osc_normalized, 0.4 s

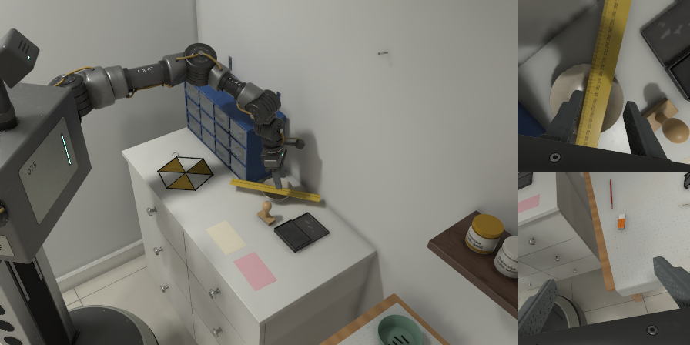R 492 -497 202, 49 57 -66, 68 -72 -12, 110. L 651 414 91, 22 -2 -98, -9 -100 0, 48. Camera 756 -822 1191, -11 75 -65, 99 16 2

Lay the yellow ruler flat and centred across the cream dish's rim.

[0.000, 0.000, 0.000, 0.000, 0.000, 0.000, -1.00, -0.193, -0.280, 0.337, -0.004, 0.005, 0.001, -0.99]
